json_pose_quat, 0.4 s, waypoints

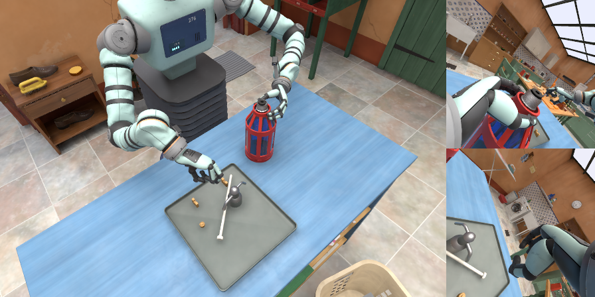R 617 -279 194, 35 -5 -93, 80 53 27, 9, tips 14 24 91, 15 54 92, 6 36 57. L 515 7 210, -9 -99 -9, -100 9 0, 50, tips 13 -10 104, 18 -71 105, 4 -75 105. Base. Camera 965 -459 812, -52 35 -78, 61 79 -6
{"right": {"position": [0.617, -0.279, 0.194], "rotation": [0.168, 0.482, 0.858, 0.065], "gripper": 0.009, "thumb": [0.014, 0.024, 0.091], "index": [0.015, 0.054, 0.092], "middle": [0.006, 0.036, 0.057]}, "left": {"position": [0.515, 0.007, 0.210], "rotation": [0.498, 0.498, -0.544, 0.456], "gripper": 0.050, "thumb": [0.013, -0.010, 0.104], "index": [0.018, -0.071, 0.105], "middle": [0.004, -0.075, 0.105]}, "base": [0.000, 0.000, 0.000]}

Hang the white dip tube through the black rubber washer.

{"right": {"position": [0.681, -0.304, 0.047], "rotation": [0.043, 0.399, 0.911, 0.095], "gripper": 0.017, "thumb": [0.014, 0.019, 0.090], "index": [0.014, 0.060, 0.092], "middle": [0.005, 0.036, 0.062]}, "left": {"rotation": [0.498, 0.499, -0.543, 0.456], "gripper": 0.036, "thumb": [0.018, -0.051, 0.090], "index": [0.017, -0.042, 0.099], "middle": [0.004, -0.058, 0.102]}}
